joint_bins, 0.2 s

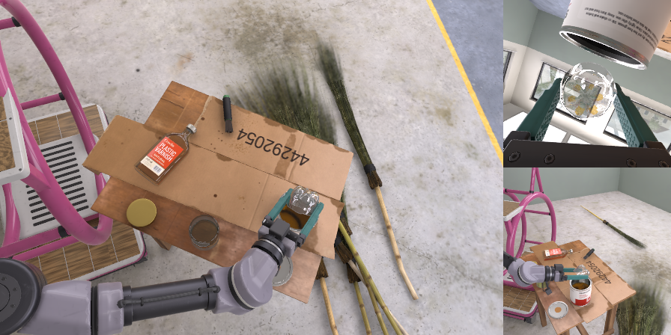R joints -31 107 83 44 -22 49 -131, 557 707 891, -50 84 -23, -79 -54 -29, 66. Camera 694 437 1624, -32 24 -92, 39 92 10

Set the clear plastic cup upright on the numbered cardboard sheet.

128 119 117 135 125 118 142 203
